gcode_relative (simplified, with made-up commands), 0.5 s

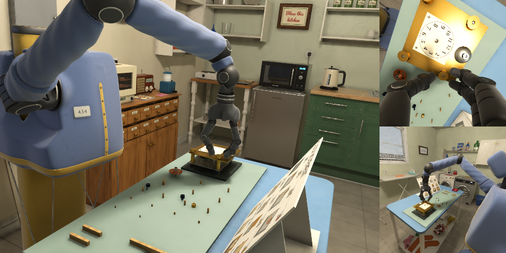R 670 142 108, 0 -1 -100, 85 52 0, 30, tips 0 -27 176, 15 25 178, -15 25 178. Base. Camera 1141 -782 472, -53 81 -26, 82 57 8

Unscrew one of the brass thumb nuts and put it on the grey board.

G91 G1 X-0.2 Y0.3 Z-3.9 A0.0 B0.0 C0.0 S21.1
M100 (thumb) 0.0 5.3 0.1
M100 (index) 0.0 -5.5 0.1
M100 (middle) 0.0 -4.4 -0.1
